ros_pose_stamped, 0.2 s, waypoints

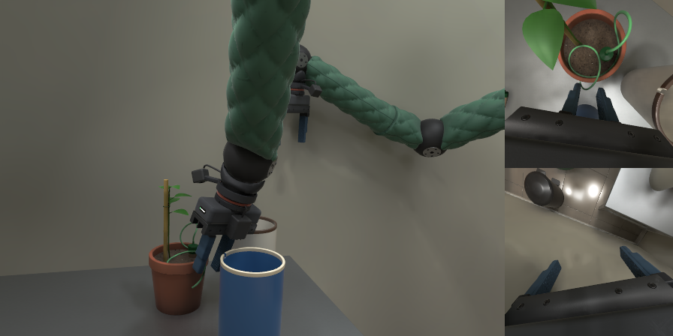R 812 85 1135, 0 0 -100, 0 100 0, 110. L 671 523 953, 29 14 -95, -14 -97 -19, 30. Camera 198 992 1248, 62 -76 -18, -77 -64 5
right_pose: {position: {x: 0.8125, y: 0.0848, z: 1.1352}, orientation: {x: 0.000, y: -1.000, z: 0.001, w: 0.001}}
right_gripper: {position: 0.1100}
left_pose: {position: {x: 0.6710, y: 0.5227, z: 0.9528}, orientation: {x: -0.983, y: 0.081, z: -0.138, w: 0.085}}
left_gripper: {position: 0.0298}

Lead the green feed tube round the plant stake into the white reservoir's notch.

right_pose: {position: {x: 0.8130, y: 0.0847, z: 1.1349}, orientation: {x: 0.000, y: -1.000, z: 0.001, w: 0.000}}
left_pose: {position: {x: 0.6717, y: 0.5222, z: 0.9532}, orientation: {x: -0.984, y: 0.081, z: -0.135, w: 0.082}}
left_gripper: {position: 0.0000}
